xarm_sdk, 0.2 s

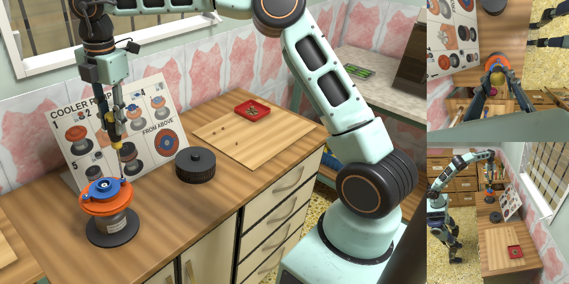R 570 213 1184, 0 -1 -100, -96 -27 0, 32. Base. Camera -81 547 1637, 56 -59 -59, -71 -70 3
arm.set_servo_cartesian([570.4, 212.6, 1183.9, -179.9, -0.6, -74.6])
arm.set_gripper_position(197)
base.move(0.0, 0.0, 0.0)

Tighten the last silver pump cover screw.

arm.set_servo_cartesian([571.5, 213.4, 1186.9, -179.7, -0.2, -73.1])
arm.set_gripper_position(142)
base.move(0.1, 0.1, 0.0)
